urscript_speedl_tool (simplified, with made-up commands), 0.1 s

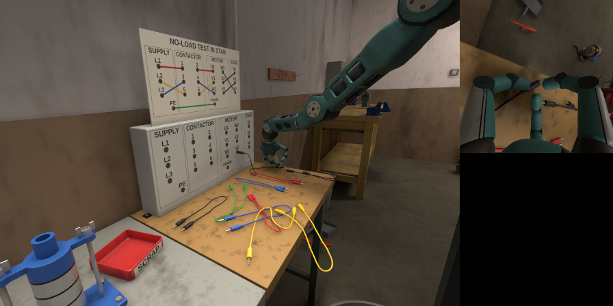R 245 360 1039, 49 85 20, 72 -27 -65, 24, tips 0 -20 136, 17 10 136, -18 10 136. Base. Camera 381, -1 27 96, 100 4 0

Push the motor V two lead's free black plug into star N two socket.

speedl(in_tool([-0.017, -0.013, 0.039, -0.03, -0.02, 0.00]), a=5)
rq_move(214)
set_thumb([0.000, 0.000, 0.000])
set_index([0.000, 0.000, 0.000])
set_middle([0.000, 0.000, 0.000])
set_base([0.000, 0.000, 0.00])
